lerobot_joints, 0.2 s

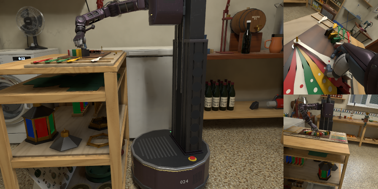R joints 86 49 -107 79 131 -54 -59, 505 -176 878, -18 5 -98, 29 96 0, 13, tips 14 21 91, 15 55 92, 5 37 58, -8 34 51, -18 33 47. Torso joints 653. Base. Camera 419 1175 944, -19 -94 -27, -98 20 -2
{"j1.pos": 86.5, "j2.pos": 49.0, "j3.pos": -107.5, "j4.pos": 79.1, "j5.pos": 131.1, "j6.pos": -53.9, "j7.pos": -59.0, "grip.pos": 16, "thumb_x.pos": 13.7, "thumb_y.pos": 20.6, "thumb_z.pos": 90.8, "index_x.pos": 14.5, "index_y.pos": 54.7, "index_z.pos": 91.5, "middle_x.pos": 5.4, "middle_y.pos": 37.0, "middle_z.pos": 58.2, "ring_x.pos": -8.4, "ring_y.pos": 34.5, "ring_z.pos": 51.4, "little_x.pos": -17.7, "little_y.pos": 33.4, "little_z.pos": 46.9, "t1.pos": 652.6, "forward.pos": 0.0, "left.pos": 0.0, "turn_left.pos": 0.0}

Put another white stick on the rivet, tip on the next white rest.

{"j1.pos": 85.7, "j2.pos": 49.0, "j3.pos": -107.4, "j4.pos": 79.1, "j5.pos": 130.7, "j6.pos": -53.1, "j7.pos": -59.5, "grip.pos": 12, "thumb_x.pos": 13.5, "thumb_y.pos": 21.6, "thumb_z.pos": 90.0, "index_x.pos": 14.8, "index_y.pos": 52.1, "index_z.pos": 90.4, "middle_x.pos": 5.4, "middle_y.pos": 37.0, "middle_z.pos": 58.5, "ring_x.pos": -8.5, "ring_y.pos": 34.1, "ring_z.pos": 51.9, "little_x.pos": -17.3, "little_y.pos": 33.4, "little_z.pos": 46.9, "t1.pos": 652.6, "forward.pos": -0.1, "left.pos": 0.0, "turn_left.pos": 0.0}
